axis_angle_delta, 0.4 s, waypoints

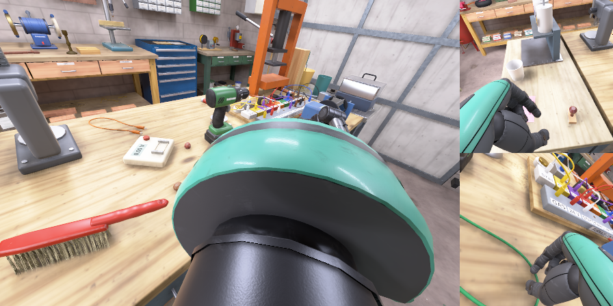R -32 -784 16, 2 -3 -100, 57 -82 4, 3, tips 13 33 125, 16 58 125, 6 44 74, -9 41 66, -22 39 59. L 426 298 280, -16 -45 -88, -95 31 1, 10, tips 15 -29 124, 15 -65 126, 7 -43 74, -10 -40 66, -22 -39 59. Base. Head -74 34. Camera 78 -84 416, 16 -79 -59, -95 -28 12

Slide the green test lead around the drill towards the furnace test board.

right position: -1.5 -4.3 -0.2; rotation: -0.06 0.08 -1.00 3.0; gripper: 0.4; thumb: 0.2 0.1 -0.1; index: -0.1 0.4 0.0; middle: 0.0 0.0 0.0; ring: 0.0 0.0 0.0; little: 0.0 0.0 0.0
left position: 0.0 -0.1 0.0; rotation: 1.00 0.00 -0.01 0.1; gripper: 1.0; thumb: 0.0 0.0 0.0; index: 0.0 0.1 0.0; middle: 0.0 0.0 0.0; ring: 0.0 0.0 -0.1; little: 0.1 0.0 -0.1
base: 0.0 0.0 0.0
head: 0.1 0.0
